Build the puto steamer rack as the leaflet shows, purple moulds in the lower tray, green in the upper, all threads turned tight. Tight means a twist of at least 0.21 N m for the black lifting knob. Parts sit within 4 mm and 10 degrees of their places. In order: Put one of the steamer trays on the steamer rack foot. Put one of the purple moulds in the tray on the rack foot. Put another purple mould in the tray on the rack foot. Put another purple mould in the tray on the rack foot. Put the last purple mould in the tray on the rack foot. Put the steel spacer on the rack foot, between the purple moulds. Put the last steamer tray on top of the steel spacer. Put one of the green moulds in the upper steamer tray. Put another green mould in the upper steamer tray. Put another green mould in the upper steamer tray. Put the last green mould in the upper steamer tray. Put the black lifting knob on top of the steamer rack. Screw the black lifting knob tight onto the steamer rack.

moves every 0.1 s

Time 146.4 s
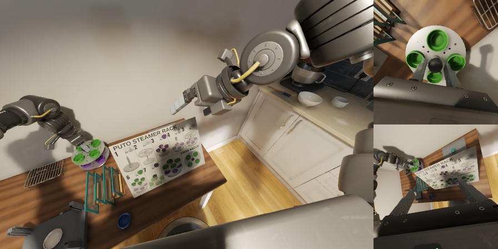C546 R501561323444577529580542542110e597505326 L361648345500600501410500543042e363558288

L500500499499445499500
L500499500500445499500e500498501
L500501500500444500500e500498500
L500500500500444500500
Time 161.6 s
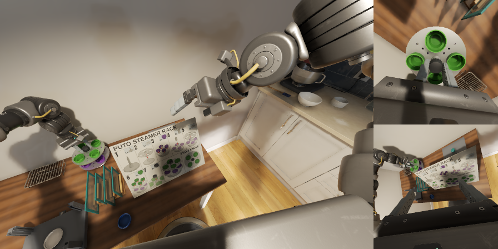C546 R501561323444577529580542542110e596506326 L361649345500600501435500424031e363560288

L500501500500555500500e501489503
L500501500500555500500
L500501500501556500500
L500501500501556500500
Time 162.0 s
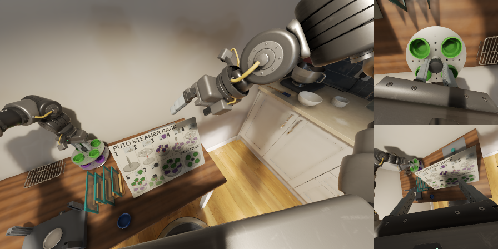C546 R501561323444577529580542542110e596506326 L360648345500600500400500497031e363555289

L500501500501556500500
L500501500501556500500e502489502
L500501500501556500500
L500501500500556500500e502495503
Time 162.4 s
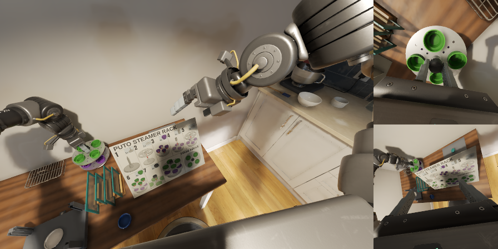C546 R501562323444577529580542543110e596506327 L361650345501600501430500572031e364552290

L500501500500556500500
L500501500501555500500e500502499
L500501500501556500500
L500501500501556500500e500503499
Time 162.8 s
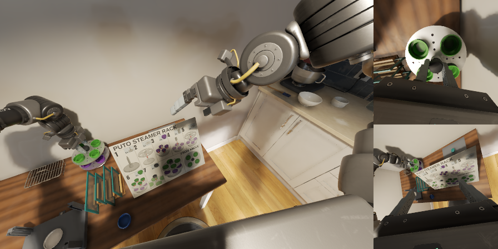C546 R501561323444577529580542542110e596506326 L361649345501600500507500600031e365551291

L500501500501556500500
L500501500501553500511e498503499
L500501500501533500500
hold
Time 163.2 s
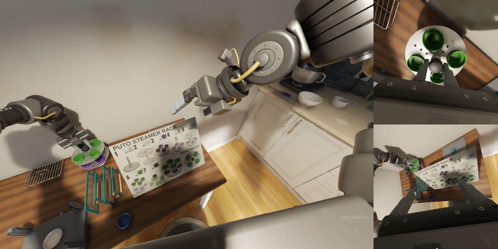C546 R501561323444577529580542542110e597506326 L361649345501600499569500572041e365551291

hold
L500499500501496500500
L500499500500478500500
L500500500500458499500
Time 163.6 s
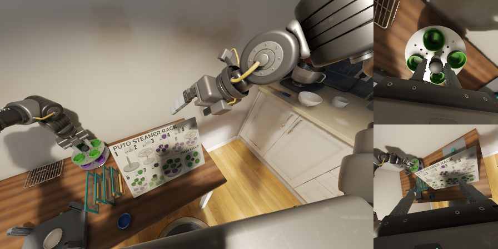C546 R501561323444577529580542542110e597506326 L361649345501600500560500580042e364552290

L500500500500447500500
L500500500500445500500
L500500500500446500500
L500500500499447500500
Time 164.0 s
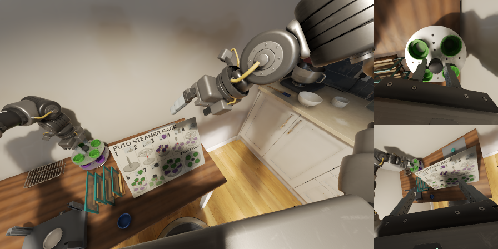C546 R501561323444577529580542542110e597506326 L361649345501600501485499599042e363556288

L501499500499446500500e500507501
L501500500500446500500e499499500
L500499500500445500500
L500499500500446499500e499500500
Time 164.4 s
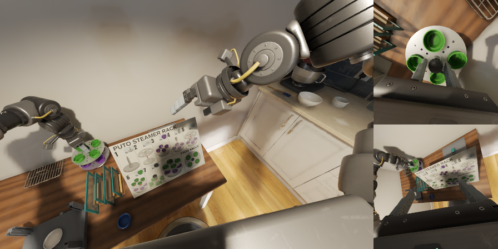C546 R501561323444577529580542542110e597506326 L361649345501600501418500557042e362558288

L500500500500446499500
L500500500499445500500e501500502
L500500500499446500500e502497501
L500499500500446500500e500497499
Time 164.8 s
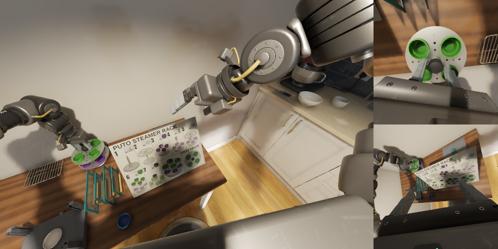C547 R501560323444577529580542542110e597505326 L361648345500600500402500480042e363558288

L500499500500446500500
L500501499499449500500
L500501500500468500500
L500500500500488500500
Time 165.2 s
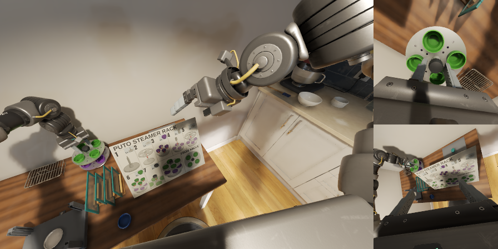C546 R501561323444577529580542542110e597506326 L361649345500600500436500423042e363560288

hold
L501499500500500500479
hold
hold
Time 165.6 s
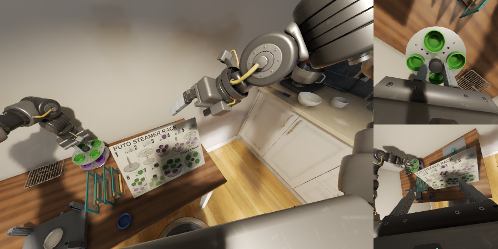C546 R501561323444577529580542542110e596506326 L361649345500600500437500422032e363561288

L500500500
L500500500500504500500
L500500500500521500500
L500500500500539500500
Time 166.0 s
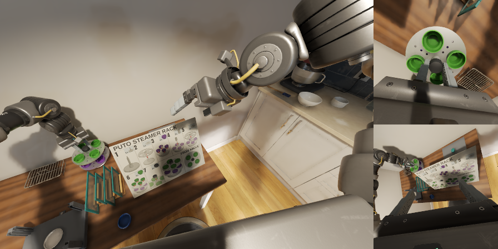C546 R501561323444577529580542542110e596506326 L361649345500600500427500431031e363560288

L500500500501547500500e499489501
L500500500501549500500
L500500500501549500500
L500500500501550500500
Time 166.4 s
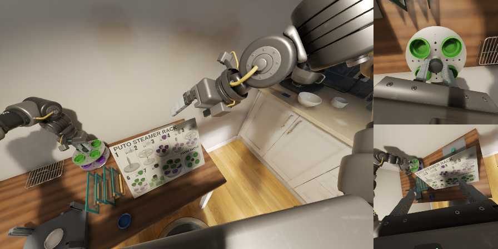C546 R501562323444577529580542542110e596506327 L360650345500600501400500495031e363557289

L500500500500549500500
L500500500500549500500
L500500500500550500500
L500500500501546500500e501490501
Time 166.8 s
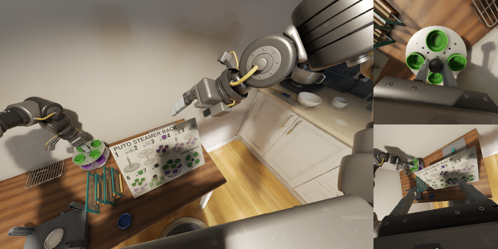C546 R501562323444577529580542542110e596506327 L361650345501600500423500563031e364554290

Re501503498 L500500500500529500500
L500500500500510500500e501496501
hold
hold
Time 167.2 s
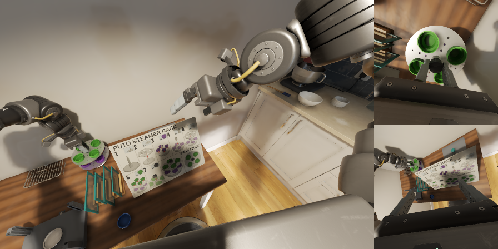C546 R501561323444577529580542542110e597506326 L361648345501600500442500581031e364551290

L500501500500508500500
L500503500500515500500
L500504500500518500500e499505501
L500505500500519500500
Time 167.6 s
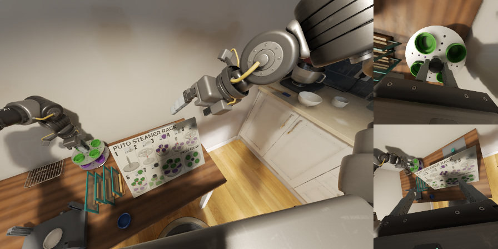C546 R501561323444577529580542543110e596506326 L360649345501600500457500590031e364551291

L500505500500519500500
L500505500500519500500
L500505500500519500500
L500505500500519500500e499506499
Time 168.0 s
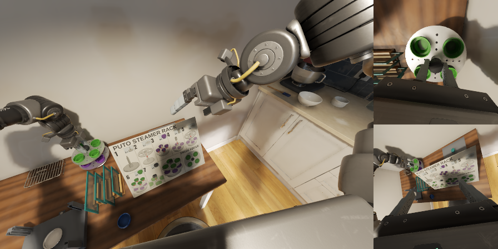C546 R501561323444577529580542543110e596506326 L360649346501600500483500599031e364550291

Re500499500 L500505500501519500500e498506498
L500505500501519500500
L500505500500512500500
hold
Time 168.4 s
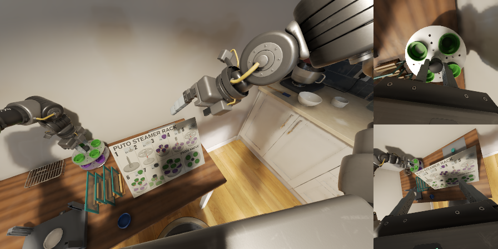C546 R501561323444577529580542543110e596506327 L360649346501600500506500600031e364551291

hold
hold
L500505500500507500500
L500506500500513500500e499506500
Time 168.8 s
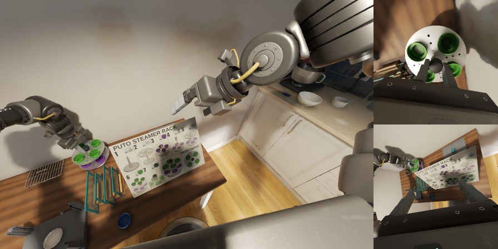C546 R501561323444577529580542543110e596506327 L360649346501600500512500599031e364551291

L500506500500516500500
L500506500500515499500
L500506500500510499500
hold
